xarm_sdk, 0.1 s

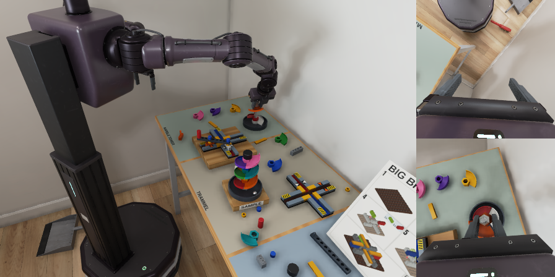R 628 -369 110, 30 35 -89, 75 -66 0, 28. L 460 219 132, 0 0 -100, 0 100 0, 110. Base. Camera -476 -886 797, 65 48 -59, 58 -81 -2
right.set_servo_cartesian([628.4, -368.9, 110.5, -179.8, -27.7, 48.9])
right.set_gripper_position(213)
left.set_servo_cartesian([460.4, 219.2, 131.6, -180.0, -0.1, -179.9])
left.set_gripper_position(850)
base.move(0.0, 0.0, 0.0)

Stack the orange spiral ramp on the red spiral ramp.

right.set_servo_cartesian([627.8, -368.7, 82.1, -180.0, -27.8, 48.9])
right.set_gripper_position(175)
left.set_servo_cartesian([460.4, 219.1, 131.6, -179.9, -0.1, -179.9])
